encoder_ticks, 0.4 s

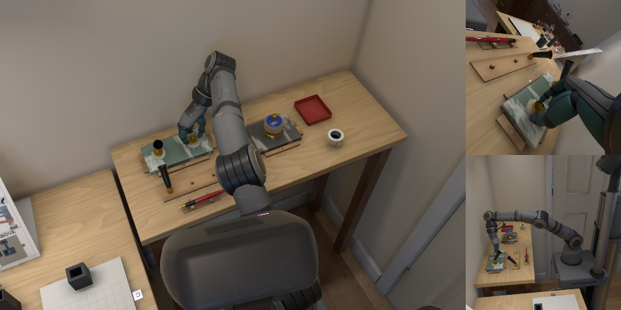R joints -9 46 -34 55 56 101 -117, 539 33 40, 1 0 -100, -18 98 -1, 17, tips 13 19 104, 13 60 105, 5 36 62. Torso joints 349. Base. Camera -182 220 941, 55 -23 -80, -41 -91 -2
1941,2574,1663,2679,2690,3201,715,17,13,19,104,13,60,105,5,36,62,349,0,0,2048

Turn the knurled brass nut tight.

1940,2569,1662,2688,2692,3194,724,12,13,23,104,13,55,105,5,37,61,349,0,0,2048
